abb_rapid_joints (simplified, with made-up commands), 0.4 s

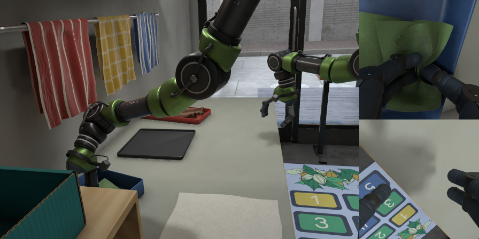R joints 18 -17 109 -6 -109 -19, 359 -302 80, 37 0 -93, 93 1 37, 65, tips 0 -42 145, 12 41 147, -12 41 147. L joints 16 22 51 -55 -79 -77, 526 478 42, -6 23 -97, -24 94 24, 0, tips 0 10 145, 12 -5 147, -12 -7 146. Torso joints 748. Base. Camera -180 815 515, 65 -68 -33, -74 -67 -6
T_ROB_R: MoveAbsJ [17.5,-16.7,108.6,-5.7,-109.0,-19.0], v10, fine, tool0;
T_ROB_R: g_MoveTo 65.4;
T_ROB_R: Set_thumb [0.0,-41.9,145.4];
T_ROB_R: Set_index [11.5,40.6,146.5];
T_ROB_R: Set_middle [-11.5,40.6,146.6];
T_ROB_L: MoveAbsJ [16.4,22.5,50.7,-55.3,-78.6,-77.3], v10, fine, tool0;
T_ROB_L: g_MoveTo 0.0;
T_ROB_L: Set_thumb [0.0,9.6,145.2];
T_ROB_L: Set_index [11.5,-5.1,147.0];
T_ROB_L: Set_middle [-11.5,-7.4,146.0];
Set_torso [748.4];
Set_base [0.0,0.0,0.0];

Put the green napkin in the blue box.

T_ROB_R: g_MoveTo 65.7;
T_ROB_R: Set_thumb [0.0,-41.7,145.4];
T_ROB_R: Set_index [11.5,40.7,146.5];
T_ROB_R: Set_middle [-11.5,40.9,146.6];
T_ROB_L: MoveAbsJ [15.2,25.2,41.9,-60.1,-77.4,-70.7], v100, fine, tool0;
T_ROB_L: Set_thumb [0.0,-6.0,137.9];
T_ROB_L: Set_index [11.5,7.2,141.1];
T_ROB_L: Set_middle [-11.5,3.4,141.5];
Set_base [0.0,-0.1,0.0];
